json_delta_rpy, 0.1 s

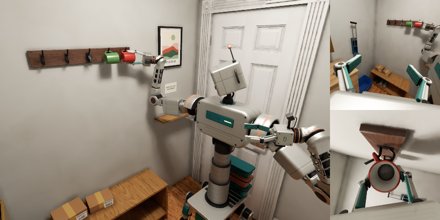R 364 -699 1200, 93 -34 15, 1 -39 -92, 77. L 375 301 950, 49 -87 -9, -87 -49 -8, 144. Camera 1151 666 1350, -60 -71 -35, -76 65 0

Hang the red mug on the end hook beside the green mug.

{"right": {"grip": 0.70}}
